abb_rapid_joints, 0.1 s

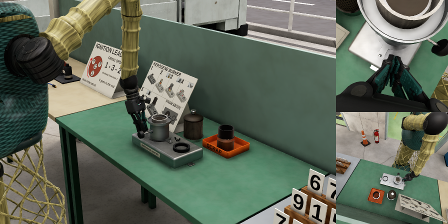R joints 121 -2 12 116 -77 -28 -8, 607 -179 75, 2 -31 -95, -100 -4 -1, 2. Torso joints 800. Base. Camera -747 -1468 909, 71 59 -37, 64 -77 0
MoveAbsJ [121.0,-2.3,12.0,116.1,-76.9,-27.8,-8.3], vmax, fine, tool0;
g_MoveTo 2.2;
Set_torso [799.9];
Set_base [0.0,0.0,0.0];

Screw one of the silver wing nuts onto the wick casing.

MoveAbsJ [121.4,-2.1,12.2,116.4,-76.6,-28.0,-8.7], vmax, fine, tool0;
g_MoveTo 0.0;
